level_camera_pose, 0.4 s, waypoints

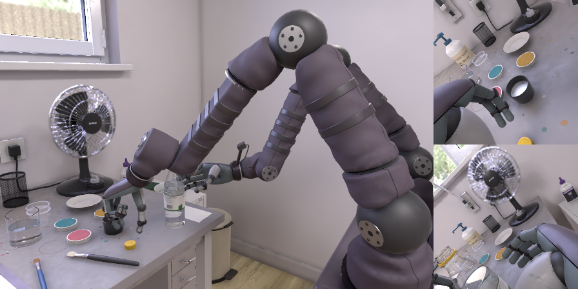R -86 336 887, -72 26 -65, -67 0 74, 85, tips 15 -9 140, 21 92 141, 4 91 140, -12 92 136, -27 94 121. L -224 391 735, 0 100 0, 90 0 -43, 48, tips 15 -11 139, 24 -74 141, 6 -74 140, -9 -32 70, -22 -32 62. Camera 452, 0 23 97, 100 -1 0
R478584472428526435433500574085t500500500i500500500m500500500r500500500l500500500 L444598434500600500590500457048t500500500i500500500m500500500r500500500l500500500

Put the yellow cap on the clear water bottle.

R471584465428526435433500574075t500504500i500497500m500498500r500499500 L444607433500600500590500457052t500503500i500499500m500499500r500500501
